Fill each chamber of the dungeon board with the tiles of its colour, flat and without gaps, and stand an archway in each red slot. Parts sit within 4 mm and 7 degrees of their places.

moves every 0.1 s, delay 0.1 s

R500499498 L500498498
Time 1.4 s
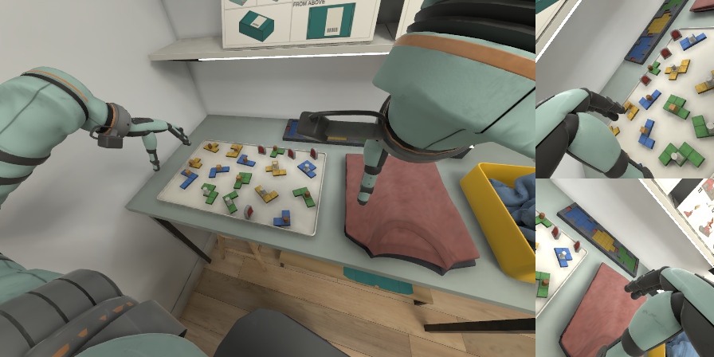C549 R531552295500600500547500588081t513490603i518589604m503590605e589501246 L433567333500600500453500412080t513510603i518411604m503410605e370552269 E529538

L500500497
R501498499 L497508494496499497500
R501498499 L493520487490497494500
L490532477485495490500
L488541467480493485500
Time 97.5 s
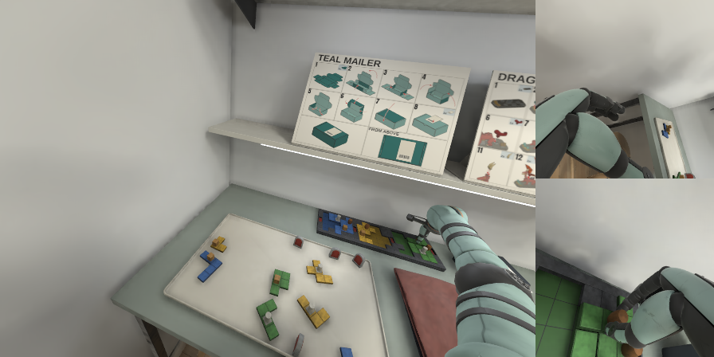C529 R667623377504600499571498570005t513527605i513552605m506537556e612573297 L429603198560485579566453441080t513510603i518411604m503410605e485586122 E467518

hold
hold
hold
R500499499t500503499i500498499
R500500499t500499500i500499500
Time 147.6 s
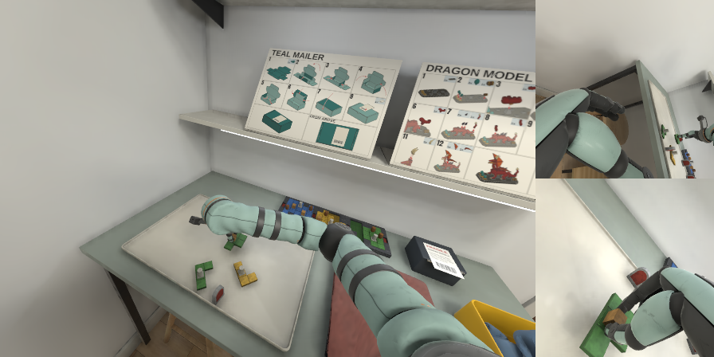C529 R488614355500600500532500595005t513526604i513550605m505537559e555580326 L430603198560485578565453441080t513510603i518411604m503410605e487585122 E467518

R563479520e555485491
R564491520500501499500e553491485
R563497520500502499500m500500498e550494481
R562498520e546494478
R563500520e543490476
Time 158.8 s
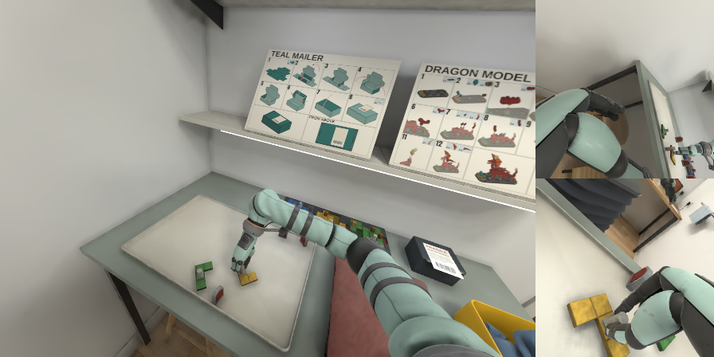C529 R496623332500600500443500418003t513527604i513549605m506537559e571587321 L430603198560485579565453441080t513510603i518411604m503410605e486586122 E467518

R521468514500525500500t501506499m500500498
R527471518500531500500
R530479520500535500500
R531489521500536500500
R531496521500536500500
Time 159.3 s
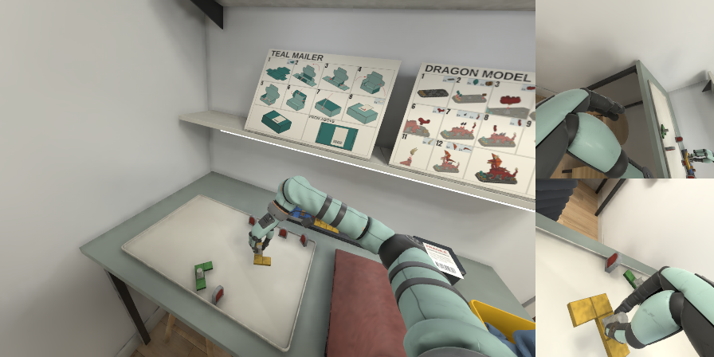C529 R508609341500600500410500456004t513527605i513549605m506537556e589577317 L430603198560485578565453441080t513510603i518411604m503410605e486586122 E467518

R531498521500537499500
R531498521500537499500e528483480
R531499521500536500500e524481481
R531499521500536500500e522476482
R530499521501537499500e517473485
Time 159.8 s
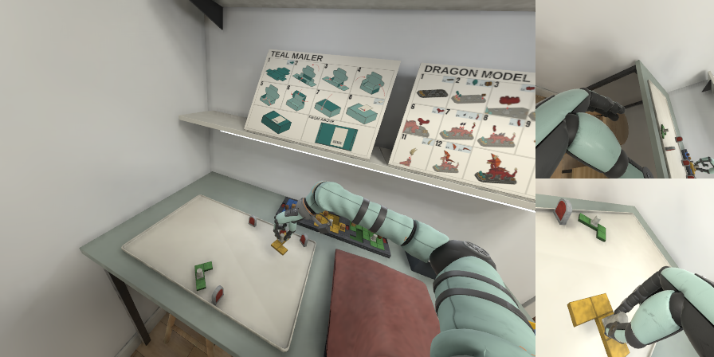C529 R525609353500600500403500525003t513527605i513549605m506537556e606567306 L430603198560485578565453441080t513510603i518411604m503410605e486586122 E467518

R530498521501537499500e512472488
R531498521500537500500e507473491
R531498521500537500500e502476495
R531498521500537499500e500482498
R531499521500537499500e498491501
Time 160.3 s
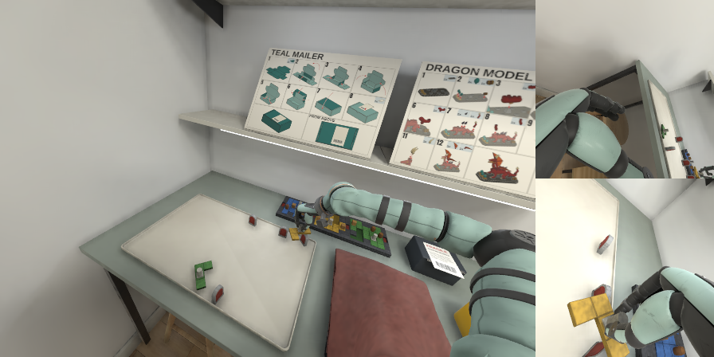C529 R543608365500600499443501582003t513527605i513549605m506537556e612552300 L430602198560485578566453441080t513510603i518411604m503410605e486585122 E467518

R532498521500537499500e497500504
R532498521500537499500
R532498521500538499500
R531499521500538499500
R531498522500537499500
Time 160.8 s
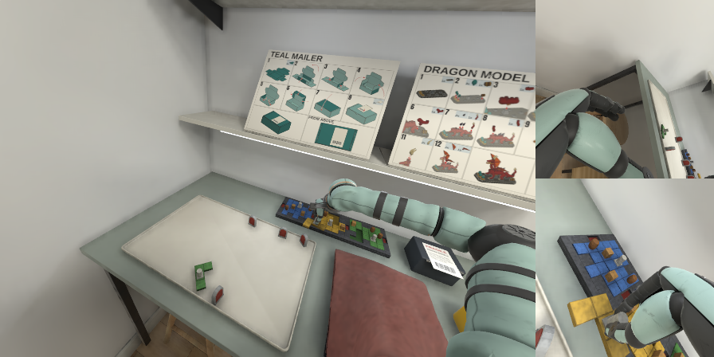C529 R560609378499600498511502599003t513527605i513549605m506537556e609553303 L430603198560485579566453441080t513510603i518411604m503410605e486586122 E467518

R531499521500537499500
R531499520500538498500
R531498520499537498500
R530498521499537499500
R529499521500536499500
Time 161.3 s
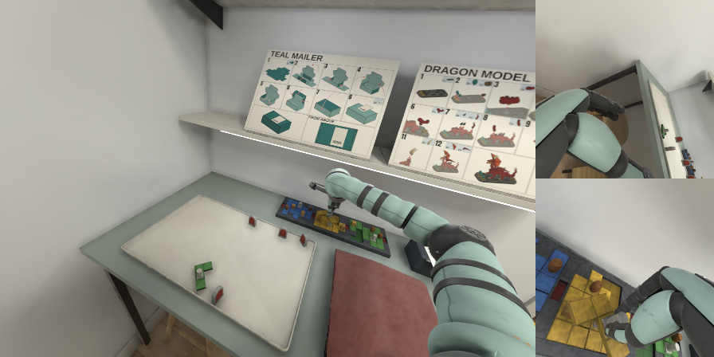C529 R578609391498600499574502567003t513527605i513549605m506537556e601563311 L430603198560485579566453441080t513510603i518411604m503410605e486586122 E467518

R526503518500532499500
R521509514500527499500
R513516509500519499500
R506520504499511499500
R502517501499505499500
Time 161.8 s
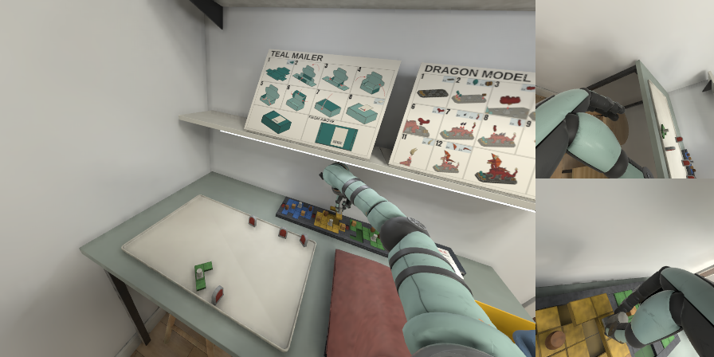C529 R591613400497600500598503517003t513527605i513549605m506537556e583569322 L430603198560485579566453441080t513510603i518411604m503410605e486586122 E467518

R499510500500501499500
R499504499
hold
hold
hold
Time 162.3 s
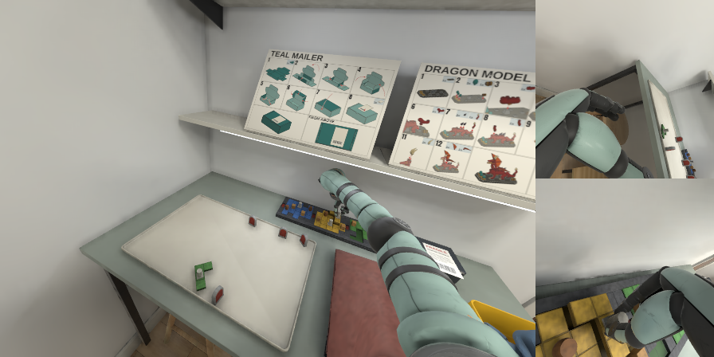C529 R592619401498600499599502513003t513527605i513549605m506537556e579571323 L430603198560485579566453441080t513510603i518411604m503410605e486586122 E467518

hold
R499497498
R498497498
hold
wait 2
R500498498502498501500
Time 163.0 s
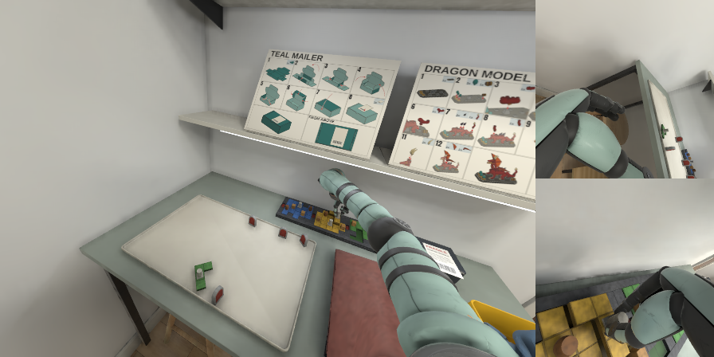C529 R592619401498600499599502513003t513527605i513549605m506537556e579571323 L430603198560485579566453441080t513510603i518411604m503410605e486586122 E467518

R500498498504497502500
R500499498503498502500
R500501499
R499501499
R499501499
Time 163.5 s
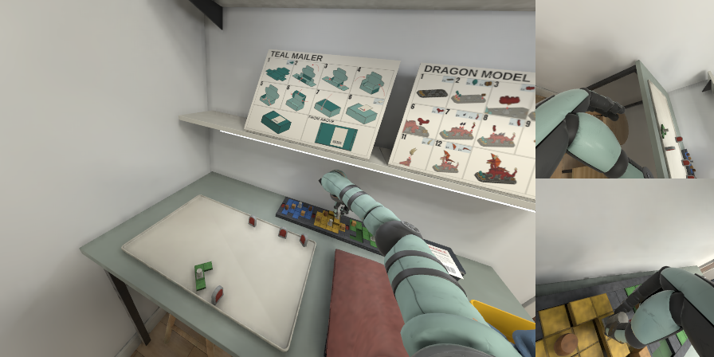C529 R592620401496600503599504516003t513527605i513549605m506537556e583572322 L430603198560485579566453441080t513510603i518411604m503410605e486586122 E467518

R500500499500500498500
R500500499501500497500
R500500498501500498500
R500500498
R499499498
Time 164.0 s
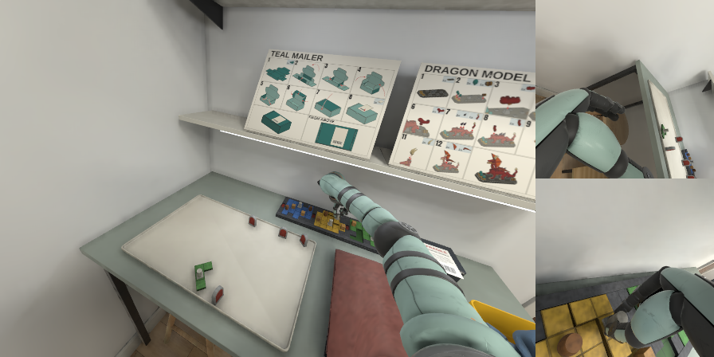C529 R592621401499600503599501516003t513527605i513549605m506537556e582572321 L430603198560485579566453441080t513510603i518411604m503410605e486586122 E467518

hold
hold
R500498499500499500500
R499498500
hold
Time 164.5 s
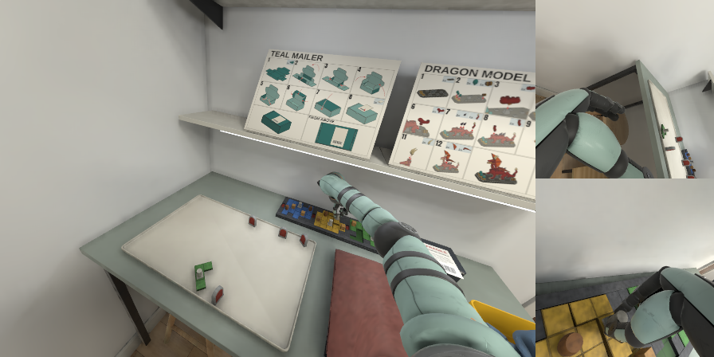C529 R592622401499600503599500517003t514527605i513549605m506537556e582572321 L430603198560485579566453441080t513510603i518411604m503410605e486586122 E467518

R500499499
hold
hold
hold
R500498497503498500500t500503499i501497499
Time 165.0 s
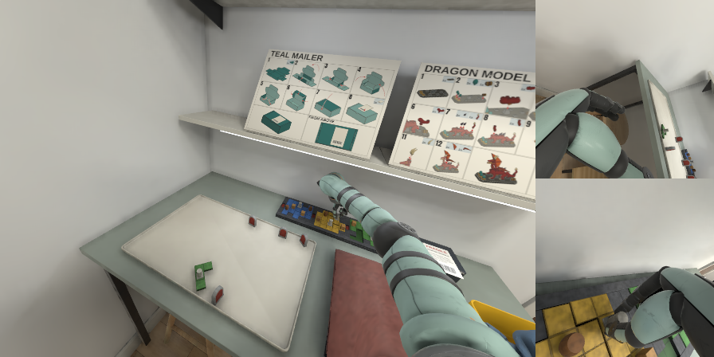C529 R592622401499600503599501517003t513527605i513549605m506537556e582573322 L430603198560485579566453441080t513510603i518411604m503410605e486586122 E467518

R500499496505498500500t501500500i500499500
R500499496504499500500t500499500i500501500
Rt500498500i500502500
R499497499t500498500i500502500
R499495499t500497500i500503500
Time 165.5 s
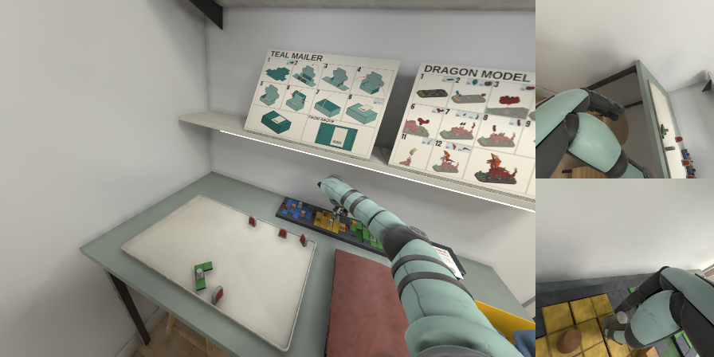C529 R592622401499600509598499519006t513525605i513551606m506537556e587573319 L430603198560485579566453441080t513510603i518411604m503410605e486586122 E467518

R500490499t499494500i499507500m500500502
R499484498500499500500t499496500m500501503
R496479496500496500500m500501503
R491478494500493500500m500501503
R483484489499486500500
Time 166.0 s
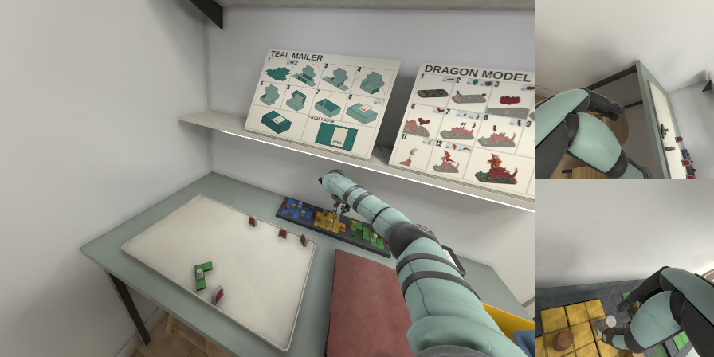C529 R590615400499600508597499523015t513520605i513558606m506538559e589570319 L430603198560485579566453441080t513510603i518411604m503410605e486586122 E467518

R474492484499478500500
R466497479499472500500m500500501
R461499476499469500500
R459498475499467501500
R459498475499466501500m500499501
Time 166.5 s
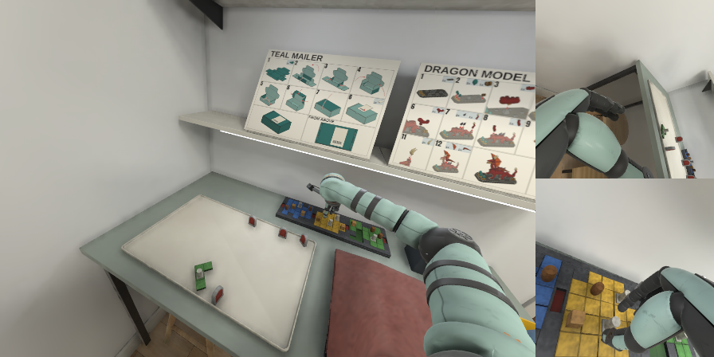C529 R573613390496600506575499566016t513520605i513558606m506538561e600565312 L430603198560485579566453441080t513510603i518411604m503410605e486586122 E467518

R459499475499466500500
R459499476499466500500
R459498476499466500500m499500501
R459498476499466500500
R459498475499467500500
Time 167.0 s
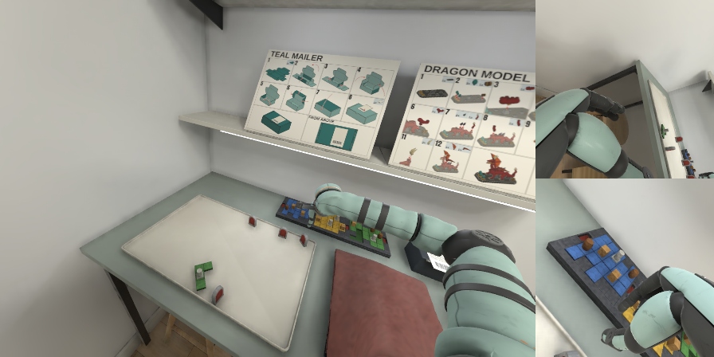C529 R551613377495600501520499598015t513520605i513558606m505537562e606561307 L430603198560485579566453441080t513510603i518411604m503410605e486586122 E467518

R459498475500467500500
R459498476500466500500
R459498476500466500500
R459498476500466500500
R459498476500466500500
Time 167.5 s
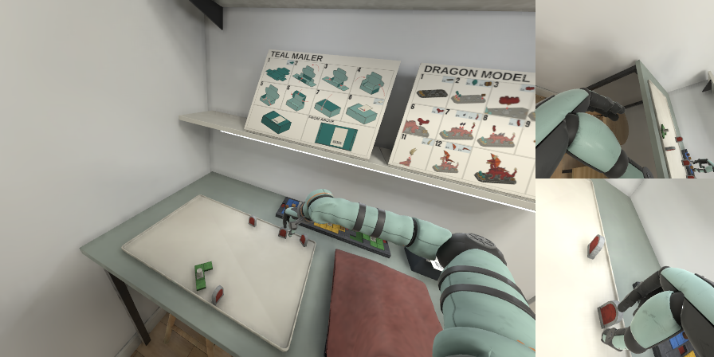C529 R528613363497600499458500591015t513520605i513558606m505537562e605564307 L430603198560485579566453441080t513510603i518411604m503410605e486586122 E467518

R459498476500466500500
R459498475500466501500
R459498475500466501500
R458498476500466500500
R458498476501466500500
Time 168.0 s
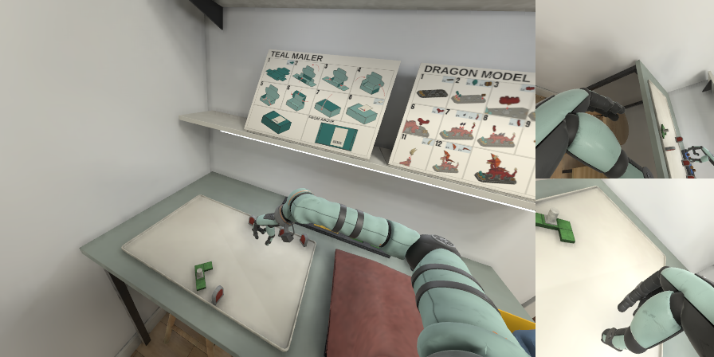C529 R506613350499600498411501547015t513520605i513558606m505537562e597572313 L430603198560485579566453441080t513510603i518411604m503410605e486586122 E467518

R459498476501466501500
R459498475500467501500
R459498475500467500500
R460498475501467500500
R461500476501468501500
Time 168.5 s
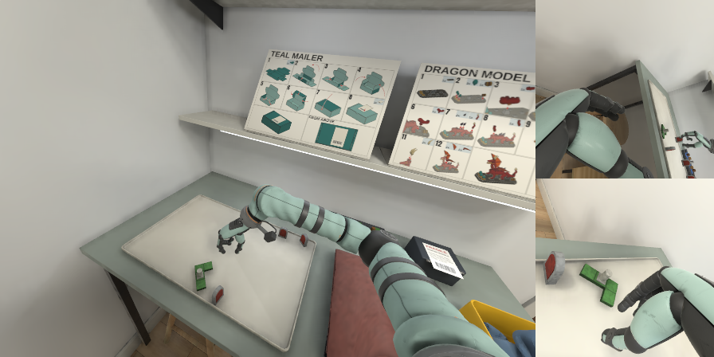C529 R483613337501600499401500483015t513520605i513558606m505537562e576581322 L430603198560485579566453441080t513510603i518411604m503410605e486586122 E467518

R464505478501470501500
R470509481501475500500
R479510486500483500500
R488508492500489501500
R495503496
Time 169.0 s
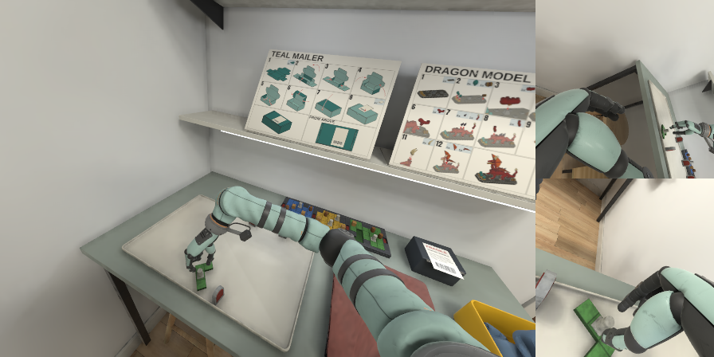C529 R467617327500600500419500441015t513520605i513558606m505537562e554585325 L430603198560485579565453441080t513510603i518411604m503410605e486586122 E467518

R500500499
hold
R501499499500500500500
Rt500504500i500496500
R501505500t500507500i500493500
R501511500
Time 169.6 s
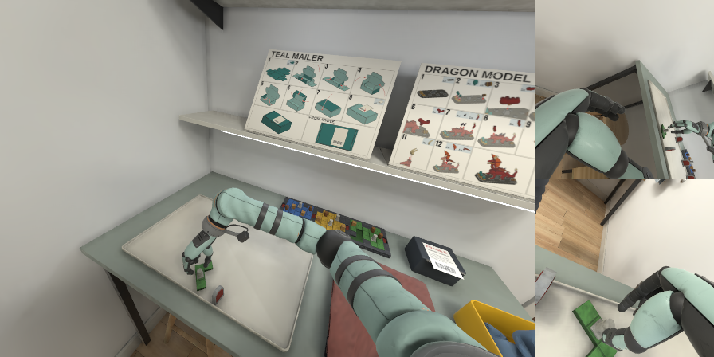C529 R466618327500600500421500439015t513520605i513558606m505537562e552586324 L430603198560485579565453441080t513510603i518411604m503410605e486586122 E467518

R501512500t500506500i501493500e499511496
R501510500t500506500i501493500
Rt500506500
R501500499t500504498i500495498m500500499
Rt501506497i501493497m501500497
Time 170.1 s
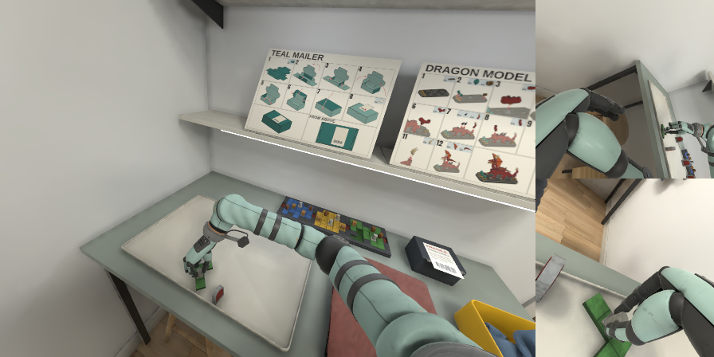C529 R466623327500600500421500439003t513528606i513550607m505537562e552589323 L430603198560485579565453441080t513510603i518411604m503410605e486585122 E467518

hold
Ri501494498m500500497
R501498500m500500497
R503492500500502500500
R506484501500504500500
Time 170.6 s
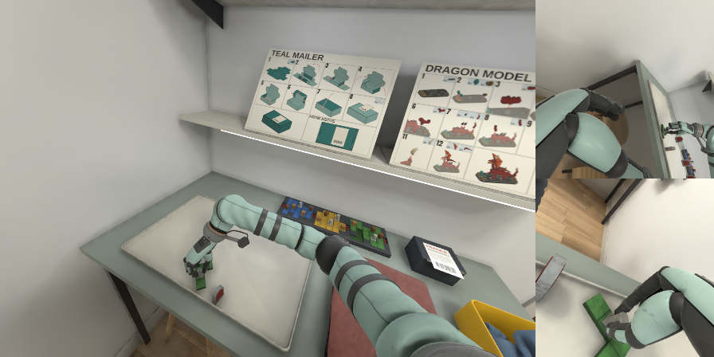C529 R466624327500600500421500439003t513527604i513549606m505537558e552589323 L430603198560485578565453441080t513510603i518411604m503410605e486586122 E467518

R514474504501510500500m500500498
R523467508500518500500
R533471511500525500500
R540480513500531500500
R543489515500534500500
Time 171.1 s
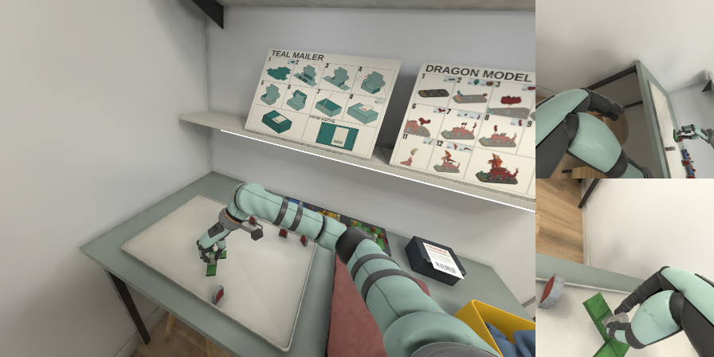C529 R477611330500600501407500462003t513527604i513549606m505537556e566582324 L430603198560485578565453441080t513510603i518411604m503410605e486585122 E467518

R543496516499534500500
R543498516499534500500e546485482
R543498515500534499500
R543499515500534499500
R543499515500534500500
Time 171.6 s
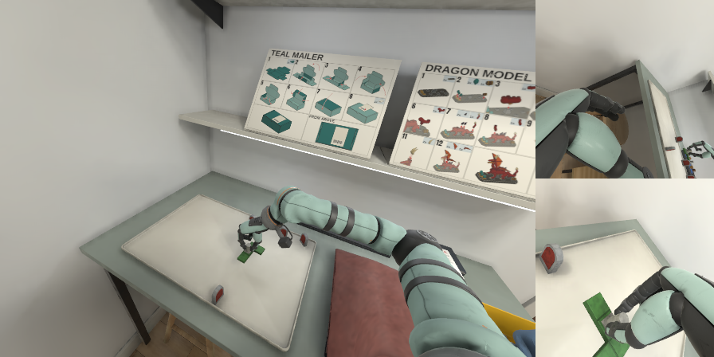C529 R500608339500600500404500528003t513527604i513549606m505537556e593572316 L430603198560485578565453441080t513510603i518411604m503410605e486586122 E467518

R544499515500534500500
R543499515500535499500
R543498515499535499500
R543498515500534499500
R543498515500535499500
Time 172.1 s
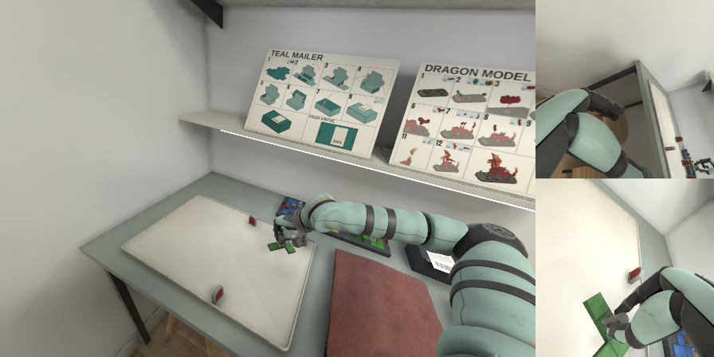C529 R525608349500600499442501581003t513527604i513549606m505537556e607554305 L430603198560485578565453441080t513510603i518411604m503410605e486586122 E467518

R544498515500535500500
R544498515500535500500
R544498516500535499500
R545498516500535499500
R545499515499535499500
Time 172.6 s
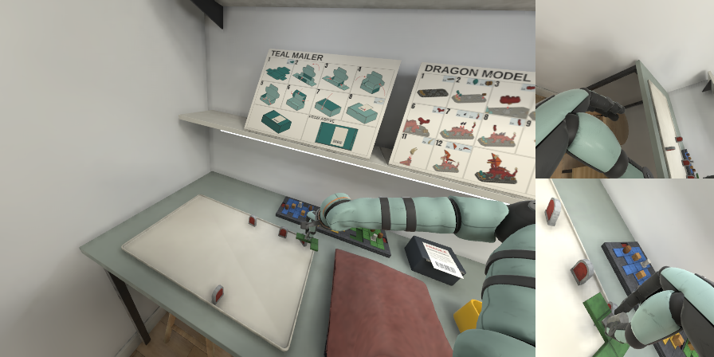C529 R549608358499600499504501600003t513527604i513549606m505537556e608537300 L430603198560485578565453441080t513510603i518411604m503410605e486586122 E467518

R545499515499535499500
R545498516500535499500
R544498515500536500500
R544499514500536500500
R544499514499535499500
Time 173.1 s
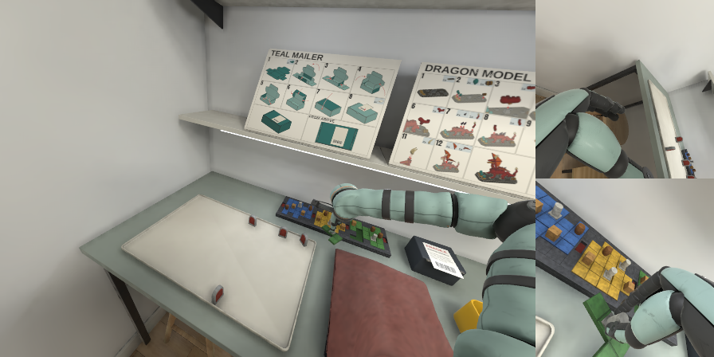C529 R573608367498600499566502575003t513527604i513549606m505537556e608538300 L430603198560485579566453441080t513510603i518411604m503410605e486586122 E467518

R544500515499535499500
R544504515500535500500
R543509514500534500500
R538516513499531499500
R532522511499526499500
